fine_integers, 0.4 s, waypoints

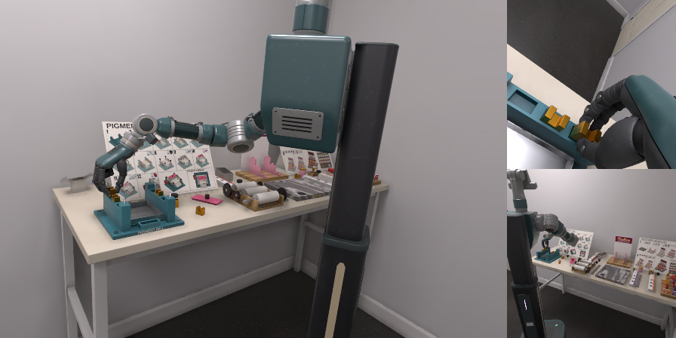R 587 19 893, 1 1 -100, 50 87 1, 12, tips 15 33 124, 23 60 125, 6 59 125, -10 42 56, -22 41 51. Base. Camera -88 722 1213, 30 -92 -24, -94 -33 9
58726,1937,89317,8113,30294,122,1163,1491,3282,12402,2339,5956,12531,588,5933,12536,-971,4246,5609,-2182,4136,5064,0,0,0

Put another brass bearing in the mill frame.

58721,1985,88558,8108,30298,100,0,1621,4338,12068,2256,5396,12364,562,5381,12316,-979,4262,5588,-2150,4139,5061,3,-7,2
